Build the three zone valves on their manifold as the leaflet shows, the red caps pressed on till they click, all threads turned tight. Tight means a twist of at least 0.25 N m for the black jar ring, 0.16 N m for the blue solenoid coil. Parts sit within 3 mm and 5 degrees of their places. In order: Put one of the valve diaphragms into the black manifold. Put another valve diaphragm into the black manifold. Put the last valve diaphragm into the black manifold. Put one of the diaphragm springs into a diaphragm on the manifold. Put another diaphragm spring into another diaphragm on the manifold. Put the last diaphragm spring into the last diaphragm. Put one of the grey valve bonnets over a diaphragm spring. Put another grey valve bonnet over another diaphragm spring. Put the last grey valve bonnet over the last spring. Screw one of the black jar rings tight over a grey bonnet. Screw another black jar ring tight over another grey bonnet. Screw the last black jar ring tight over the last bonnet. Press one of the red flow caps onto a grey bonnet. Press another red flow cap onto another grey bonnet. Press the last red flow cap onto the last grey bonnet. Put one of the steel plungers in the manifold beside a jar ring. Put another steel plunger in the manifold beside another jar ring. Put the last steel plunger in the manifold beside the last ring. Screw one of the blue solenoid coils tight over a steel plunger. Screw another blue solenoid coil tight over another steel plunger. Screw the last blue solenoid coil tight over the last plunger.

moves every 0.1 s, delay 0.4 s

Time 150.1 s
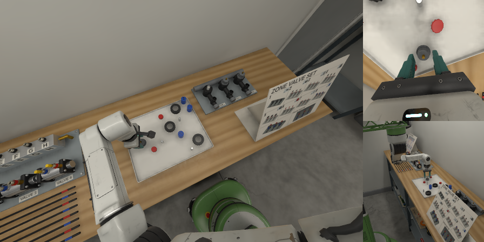C568 R447650282500600500514500401046e481577208 E472568

R500499500500500500460
R500499500500500500460
R500499500500500500460
hold
R500500500500500500460
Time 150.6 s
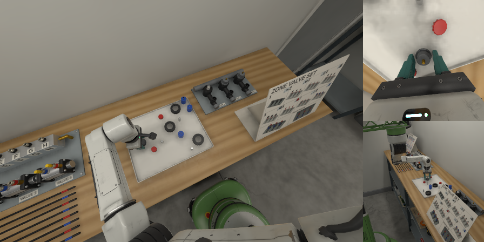C568 R447654282500600500514500401046e482578209 E472568

R500500500500500500466
hold
hold
R500498500
R500490500
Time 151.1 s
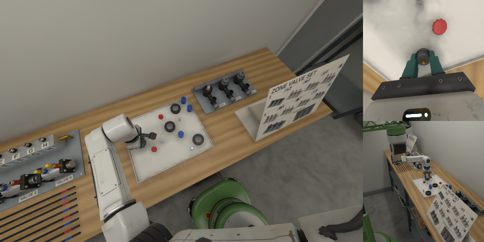C568 R447654282500600500514500401031e481578209 E472568

R500481499
R500475499
R500474500
R500482501
hold
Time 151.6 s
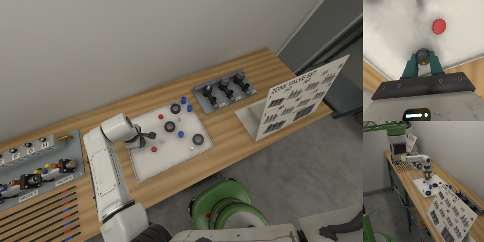C568 R447652282500600500514500401031e481577209 E472568

hold
hold
R509486507
R518474515e493491503
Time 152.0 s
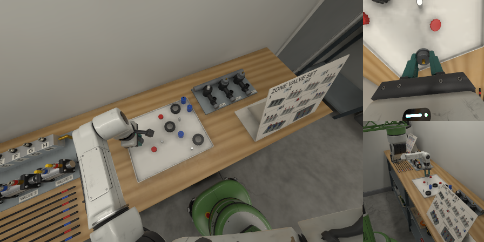C568 R447643282500600500514500401031e480574207 E472568

R529475524
R536484530
R541491534
R541494534e497506526
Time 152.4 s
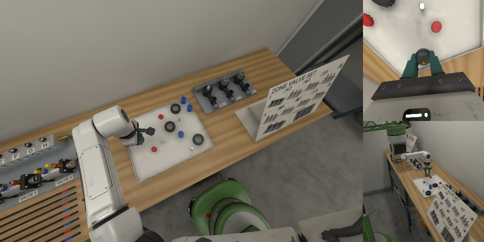C568 R450640284500600500514500401031e479574207 E472568

R542497534e497505529
R542498535
R542499535
R541499535
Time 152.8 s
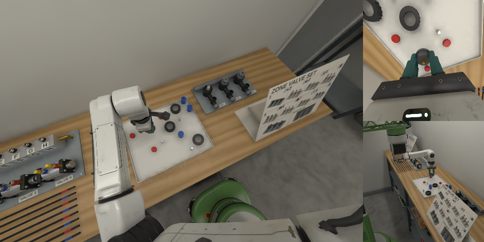C568 R465633297500600500514500401031e477574214 E472568

R541500535e503506537
R541500534e504504539
R542500534e507505540
R542500535e509505541
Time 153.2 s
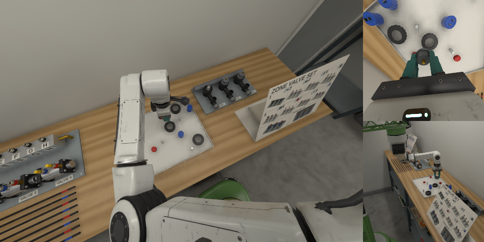C568 R482633311500600500514500401031e477577227 E472568

R542499535
R541499535501501500500
R541499534
R542500534e517499543
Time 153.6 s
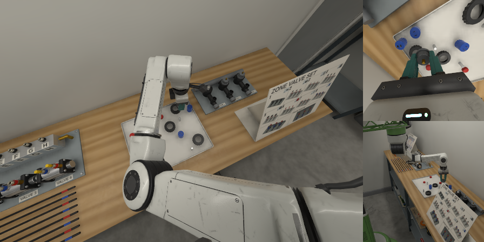C568 R500633325500600499514499401031e479579243 E472568

R542500535e518496544
R540499535e521496542
R537499531e522496537
R532499526e519495531
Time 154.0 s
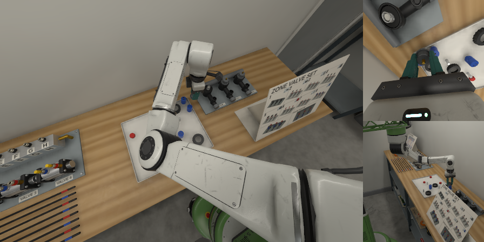C568 R517633340500600500513500401031e485581261 E472568

R519500515
R507500505
hold
hold
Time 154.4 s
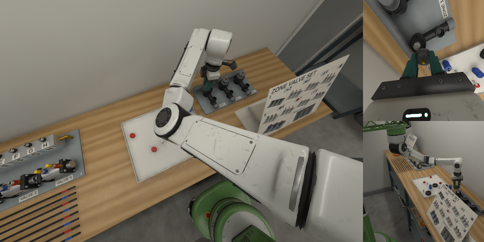C568 R533633353500600499513499401031e494579279 E472568

hold
R499506500
R499512500
R500515500
R500515500
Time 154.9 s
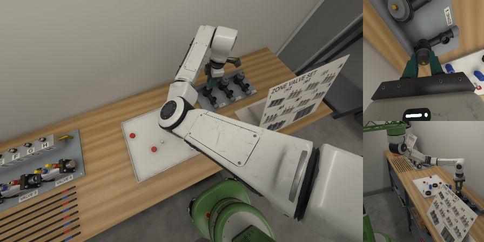C568 R537633356500600500513500401031e497578283 E472568

R500512500
R500508500
hold
hold
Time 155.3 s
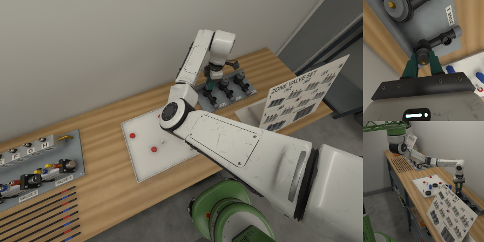C568 R536637356500600500513500401031e498580283 E472568

hold
R500501500500499500512
hold
hold
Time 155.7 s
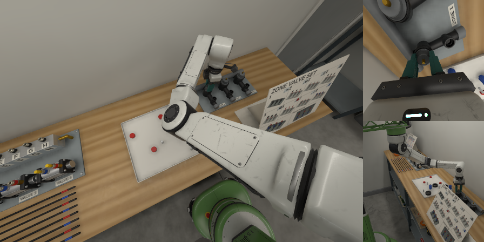C568 R536641356500600500513500401031e499581282 E472568

hold
hold
hold
R500490499500500500530
R500474499
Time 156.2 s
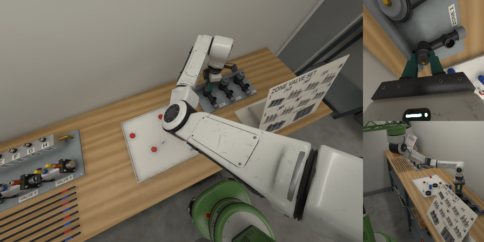C568 R536641356500600500514500401037e499581282 E472568

R489470494e486488497
R470481484e478492481
R456493475e475498467
R452499473e477501463
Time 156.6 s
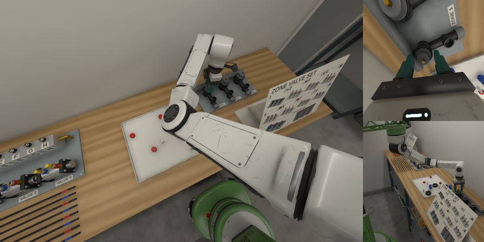C568 R536638356500600500514500401056e498581282 E472568

R452500473e479500463
R452500473e481499463
R452499473e483497464
R452500473e485497465
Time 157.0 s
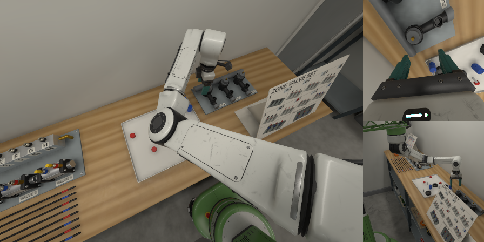C568 R523631349500600500514500401073e491578275 E472568

R456508475e490499468
R464522480e497505474
R477534486e503510483
R489540494e508513493
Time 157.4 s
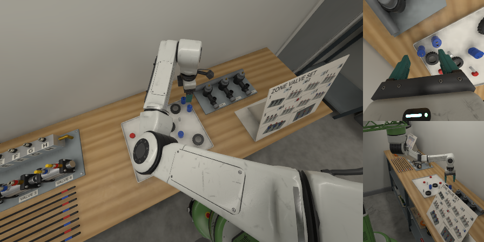C568 R503631338500600500514500401073e482578260 E472568

R497532498
R501516500
R500504500
R500500500
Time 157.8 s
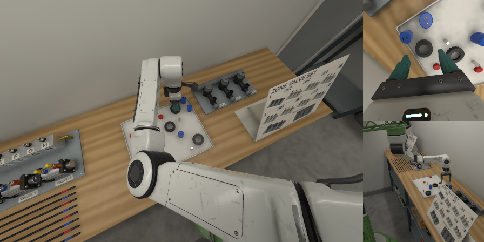C568 R490642331501600500514500401073e480580249 E472568

hold
hold
hold
R501505500
R501511500
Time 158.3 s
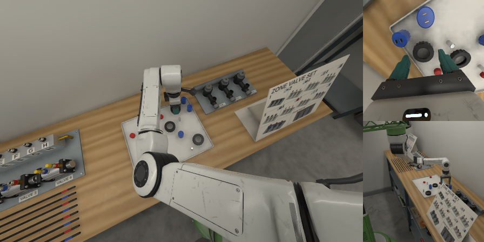C568 R490648330500600500514500401073e483583248 E472568

R501513500
R500510500
R500505500
hold
hold
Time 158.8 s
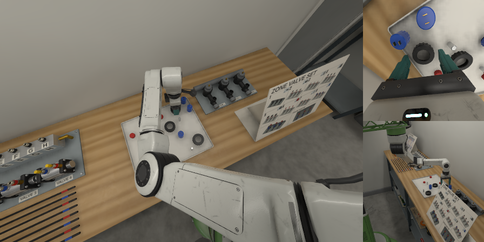C568 R490651330500600500514500401073e483584248 E472568

R500499500500501500460
R500499500500500500460
R500500500500500500460
hold
R500500500500500500460
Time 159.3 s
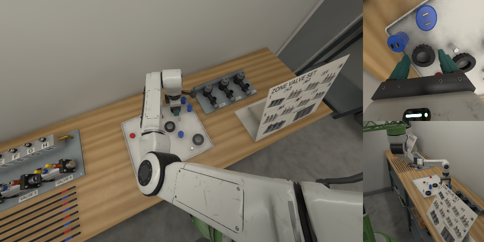C568 R490653331500600500514500401073e484585248 E472568

R500499500500500500490
R500494499500500500490
R500486499500500500490
R500477500e492491500
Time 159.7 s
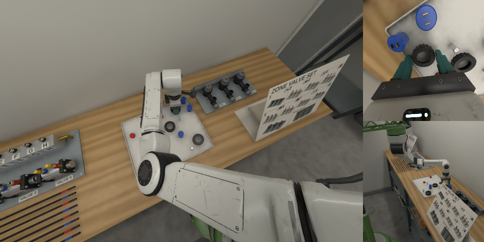C568 R490653331500600500513500401059e484585249 E472568

R500471501e490488501
R500469500e491488501
R501470500e492489501
R500478500
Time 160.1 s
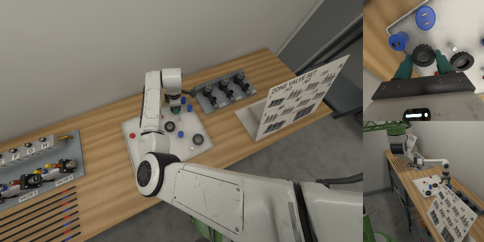C568 R490651330500600500513500401058e484584248 E472568

R500489500
hold
hold
hold
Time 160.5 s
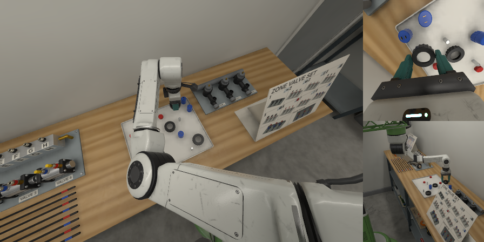C568 R490638331500600500513500401058e480579248 E472568

R512489506500499501500
R526479513500497501500
R538480519500495500500
R545488522500493499500e511501531
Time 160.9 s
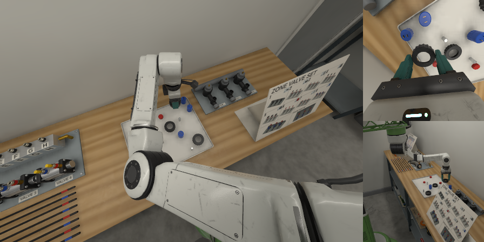C568 R490636331500600500513500401058e479578249 E472568

R549494524500492500500e514502535
R550496525500491500500e517503536
R549498525500491500500e520504536
R549499525501492500500e522503535
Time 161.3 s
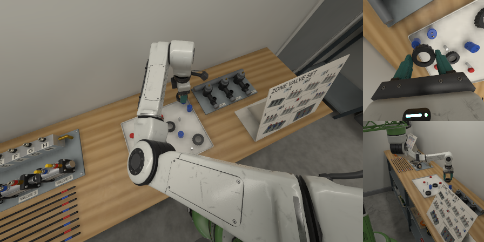C568 R501629336500600500519500402058e481578255 E472568

R549499525501492500500e524502535
R550499524501492500500e527501535
R550500524500492500500e529500535
R549500525500492500500e530498534
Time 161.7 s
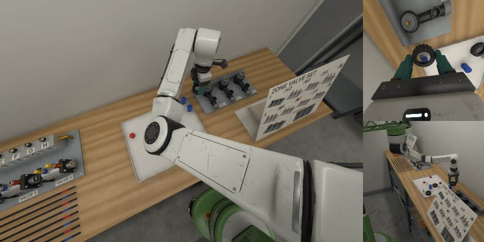C568 R522628347500600499531499405058e488579270 E472568

R549500525501492500500e532496533
R549499525501492500500e533494532
R549499525501491500500e535493531
R549499525501491499500e537491530
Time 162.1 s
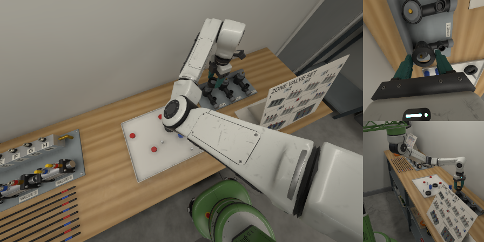C568 R540628355500600499540500409058e499579285 E472568

R549499524501492499500
R549500524501492500500
R545500522501493500500
R537499519501494500500
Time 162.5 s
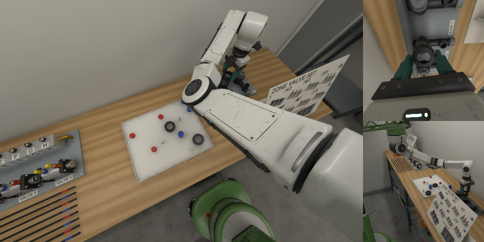C568 R563628367500600499553500415058e513577299 E472568

R521499511
R508499505
hold
hold
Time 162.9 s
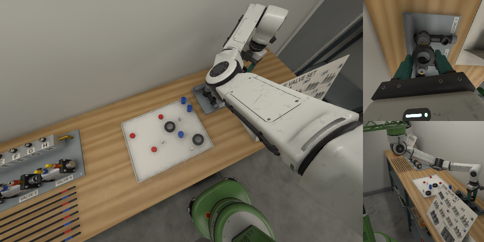C568 R583628376500600500562500421058e531572310 E472568

hold
R499506500
R499513500
R500517499
R500516500500499500500e502502499
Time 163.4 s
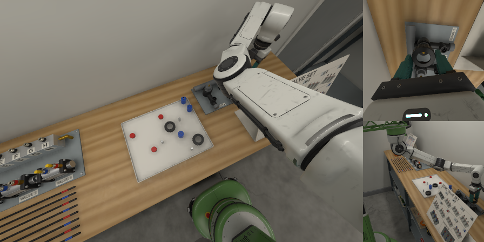C568 R587628379500600500563500423058e536570312 E472568

R500516500
R500515500
R501512499
R500508500
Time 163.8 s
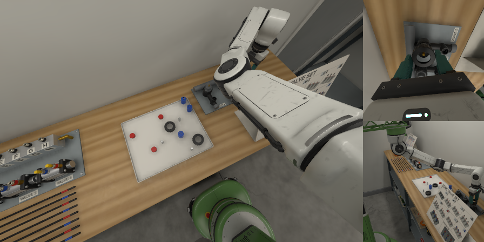C568 R586632379500600500563500423058e537572312 E472568

R500504500
hold
hold
R500500500500523500500
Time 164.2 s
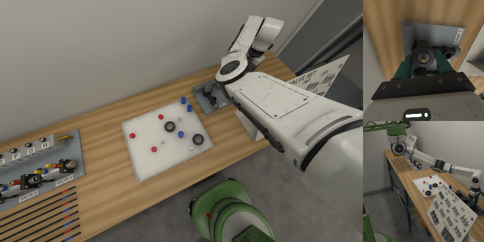C568 R587639379500600500564500423058e539573311 E472568

R500500500500545500500
R500500500500555500500e496493504
R500500500500556500500
R500500500500556501500
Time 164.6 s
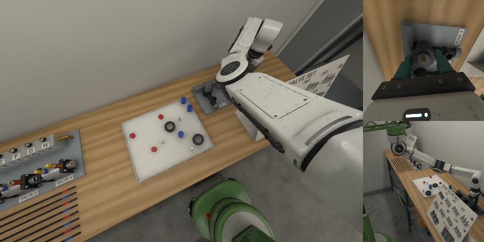C568 R586640379500600500564500423058e539573311 E472568

R500500500500556501500
R500500500500556500500e498492504
R500500500500556500500
R500500500500556500500
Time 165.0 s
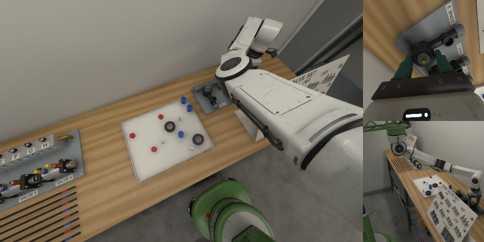C568 R587640379500600500498500400058e538571312 E472568

R500500500500556500500
R500500500500556501500e499493504
R500500500500556501500
R500500501500556501500
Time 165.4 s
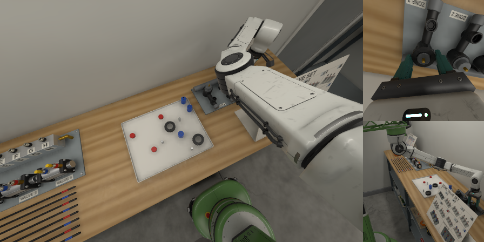C568 R587640378500600500426500432058e537569313 E472568

R500500501500556501500
R500500501500556501500e500493504
R501500501500556500500
R501500500501556500500
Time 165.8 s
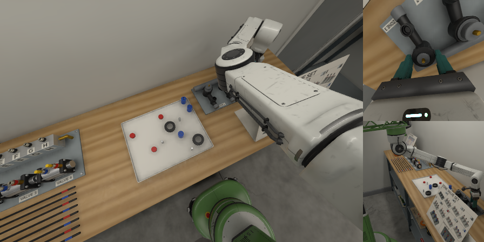C568 R586640378500600500400500507058e536566315 E472568

R501500500501556500500
R501500500500556500500e500493503
R501500500500556500500
R501500500500556500500
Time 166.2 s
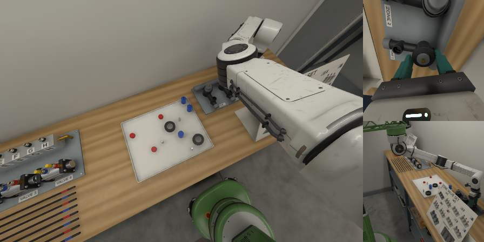C568 R586640378500600499436501577058e536564316 E472568

R501500500500556500500
R501500500500556500500e500495502
R501500500500556500500
R501500500500556500500
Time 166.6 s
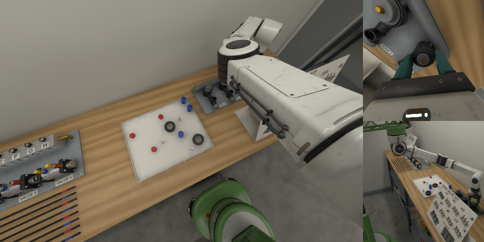C568 R586640379500600500511500599058e535562317 E472568

R501500500500556500500
R501500499500556500500e500495502
R501500499500552500510
R501500499499533500500
